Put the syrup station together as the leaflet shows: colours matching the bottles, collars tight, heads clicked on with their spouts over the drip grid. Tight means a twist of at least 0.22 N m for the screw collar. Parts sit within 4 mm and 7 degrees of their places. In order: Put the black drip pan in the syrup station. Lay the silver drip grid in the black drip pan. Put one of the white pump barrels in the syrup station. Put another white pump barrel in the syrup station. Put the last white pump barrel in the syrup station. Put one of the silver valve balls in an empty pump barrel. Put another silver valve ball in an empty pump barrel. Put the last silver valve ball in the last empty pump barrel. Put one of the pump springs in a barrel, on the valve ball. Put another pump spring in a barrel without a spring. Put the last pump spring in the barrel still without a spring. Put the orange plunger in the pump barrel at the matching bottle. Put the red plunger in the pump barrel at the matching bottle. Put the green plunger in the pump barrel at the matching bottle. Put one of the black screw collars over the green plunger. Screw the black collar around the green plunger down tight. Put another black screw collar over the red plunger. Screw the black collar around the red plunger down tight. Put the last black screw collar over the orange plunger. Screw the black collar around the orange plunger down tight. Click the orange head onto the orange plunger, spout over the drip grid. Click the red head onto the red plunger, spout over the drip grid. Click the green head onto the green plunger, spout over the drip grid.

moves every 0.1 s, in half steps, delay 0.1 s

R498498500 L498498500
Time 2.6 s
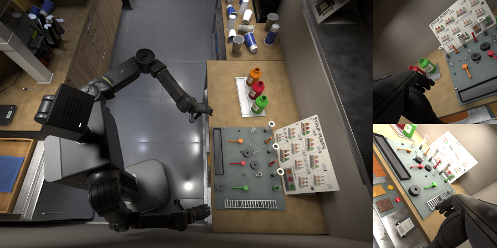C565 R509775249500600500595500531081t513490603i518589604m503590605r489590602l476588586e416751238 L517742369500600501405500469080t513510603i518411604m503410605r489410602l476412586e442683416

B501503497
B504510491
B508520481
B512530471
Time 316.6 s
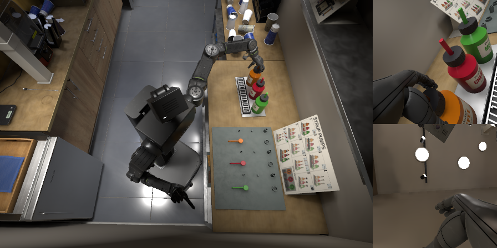C565 R496723256555443439455418535081t513490603i518589604m503590605r489590602l476588586e417793299 L615773478499600500412500548075t513506605i520420606m505416606r491466555l482468550e528719462

L502496498m500505500
L520498504
L531500509500486500500
L527502508502444500500
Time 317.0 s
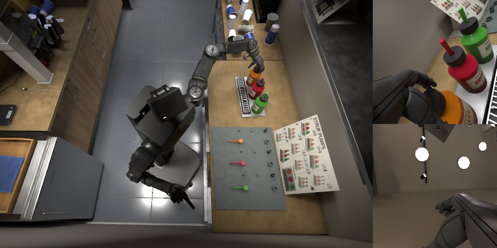C565 R495723256555443439455418535081t513490603i518589604m503590605r489590602l476588586e417793300 L616773478499600500412499548076t513506605i520417605m506418606r492466555l482468550e530720462

L515500505502404500500m500498500
L502494500503382497500i500499500m500495500
L497490495501382494500
L500490490499386494500
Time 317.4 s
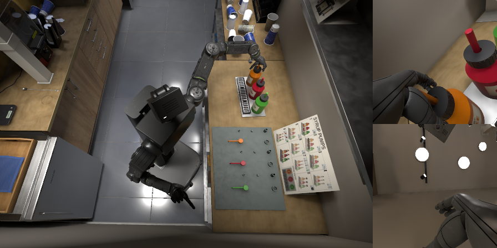C565 R496723256555443439455418535081t513490603i518589604m503590605r489590602l476588586e417793300 L619774480497600500400497505076t513506605i520416605m505419606r492466555l483468550e528714462

L503496488499388496500
L504498493499382496500e542464474
L503500497501374496500
L493496496503386497500
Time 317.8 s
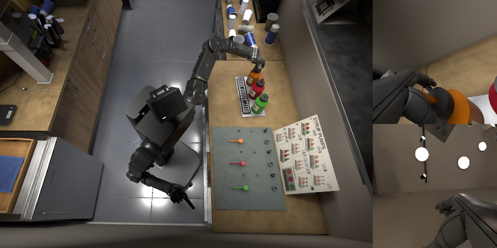C565 R495723256555443439455418535081t513490603i518589604m503590605r489590602l476588586e417793300 L619773479498600499420498441077t513506605i520415605m505416606r492466555l483468550e531700458

L473496490502426498500
L462496488502486500500
L467496491500554500500
L481498494500600502500
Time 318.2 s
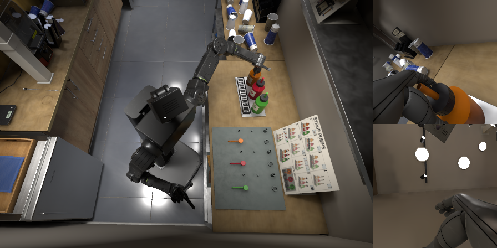C565 R496723256555443439455418535081t513490603i518589604m503590605r489590602l476588586e417793300 L616773478500600500457500410077t513506605i520415605m505416606r492466555l483468550e535700456

L491498496498618502500i499503501
L495496495500616500500i500507502
L497496497500612498500i501511503
L497498497500608498500i501513504m501506500
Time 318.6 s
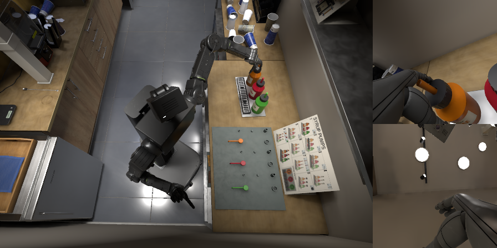C565 R496723256555443439455418535081t513490603i518589604m503590605r489590602l476588586e417793300 L614773478498600499413498451080t513506605i519407603m504411605r492466555l483468550e526697459

L494498499500612500500i500513503m501508500
L492500498498622500500i500512503m501509501
L502500500498616500500m501510501
L522500505497580497500m500510501
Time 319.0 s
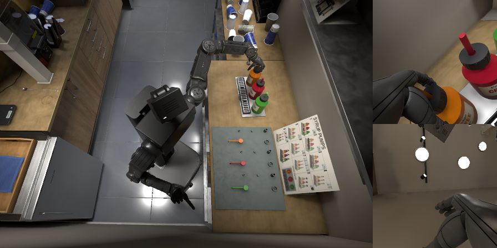C565 R496723255555443439455418535081t513490603i518589604m503590605r489590602l476588586e417793299 L615773478498600501401498515080t513506605i520416605m506411604r492466555l483468550e523713463

L535500508498522498500m500509501
L527498506500452500500i499497499
L512496503502402500500i500494499m500498500
L500492498500382498500i500494499m500495500
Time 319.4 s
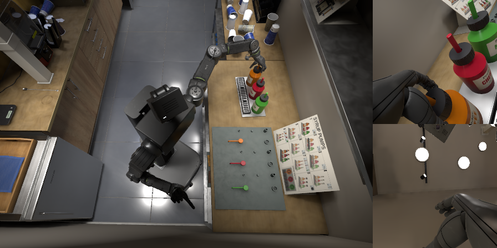C565 R496723256555443439455418535081t513490603i518589604m503590605r489590602l476588586e417793299 L619774480498600500408499538072t513506605i520422607m506421606r492466555l483468550e532720461

L499490494501380494500i500496499
L502492490499384494500
L504496491501386496500
L504498493501382496500e542468474
